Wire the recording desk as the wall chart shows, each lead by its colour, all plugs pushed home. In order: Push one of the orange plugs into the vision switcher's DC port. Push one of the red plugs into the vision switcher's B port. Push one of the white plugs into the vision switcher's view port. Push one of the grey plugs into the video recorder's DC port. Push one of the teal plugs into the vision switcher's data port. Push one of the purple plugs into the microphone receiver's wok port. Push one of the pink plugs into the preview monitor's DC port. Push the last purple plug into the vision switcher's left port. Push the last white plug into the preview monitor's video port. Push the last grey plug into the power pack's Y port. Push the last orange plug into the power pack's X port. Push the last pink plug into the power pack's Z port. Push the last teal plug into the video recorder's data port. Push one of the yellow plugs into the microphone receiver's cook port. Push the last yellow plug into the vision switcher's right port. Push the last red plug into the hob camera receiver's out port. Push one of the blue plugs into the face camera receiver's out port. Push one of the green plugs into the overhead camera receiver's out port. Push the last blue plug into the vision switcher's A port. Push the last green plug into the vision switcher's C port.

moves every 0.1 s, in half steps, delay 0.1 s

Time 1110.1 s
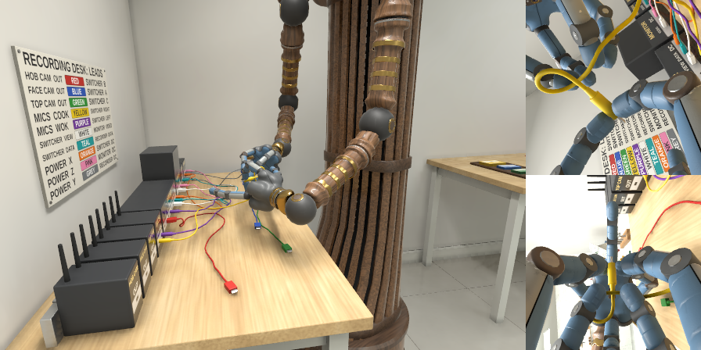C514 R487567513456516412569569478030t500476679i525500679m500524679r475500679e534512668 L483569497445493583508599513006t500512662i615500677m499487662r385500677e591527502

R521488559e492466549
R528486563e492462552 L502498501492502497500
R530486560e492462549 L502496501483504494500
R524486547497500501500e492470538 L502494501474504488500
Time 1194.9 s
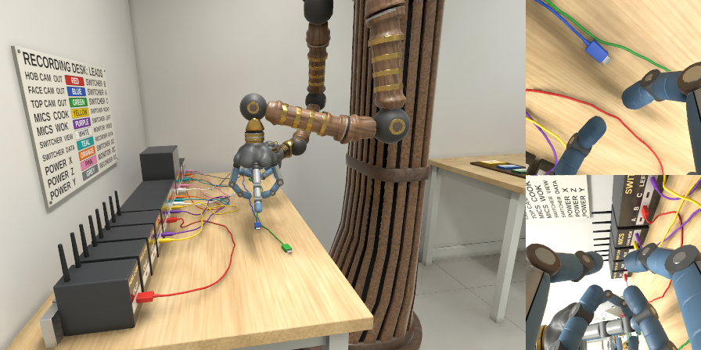C514 R481566535423516439553569450038t500472679i529500679m500529679r472500679e570511665 L493581485500600500600500505030t500525663i646500657m500475663r354500658e596526486

L493524463495486505500
L491536448493480507500
L489542448492478511500
L491538479496488514500
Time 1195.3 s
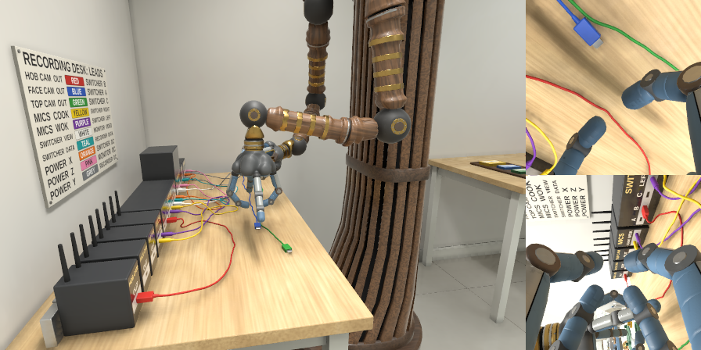C514 R481566535423516439553569450038t500472679i529500679m500529679r472500679e570511665 L491587476497600495599504516030t500525663i646500657m500475663r354500658e596526486

L495530518500504512500
L507528549504514501500
L517526563508518489500
L517520551506516487500
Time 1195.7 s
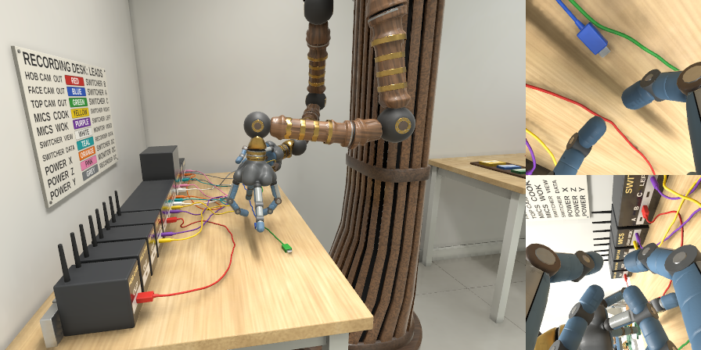C514 R481566534423516439553569450038t500472679i529500679m500529679r472500679e570511665 L491594481494600497599507513030t500525663i646500657m500475663r354500658e599526486

L511514534503512490500
L508506515503506494500
hold
hold
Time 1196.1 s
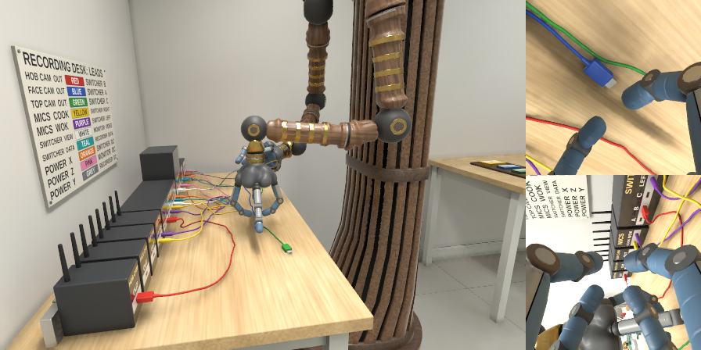C514 R481566535423516439553569450038t500472679i529500679m500529679r472500679e570511665 L493597488500600500600500506030t500525663i646500657m500475663r354500658e597526486

hold
L507512493500498500500
L512524488
L516532484500498500500
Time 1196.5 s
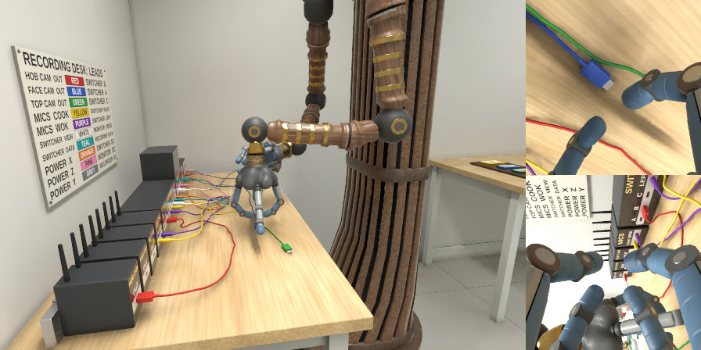C514 R481566535423516439553569450038t500472679i529500679m500529679r472500679e570511665 L494599486500600500600500507030t500525663i646500657m500475663r354500658e598526486

L516534484
L511532492500498502500
L505526497
L502518500
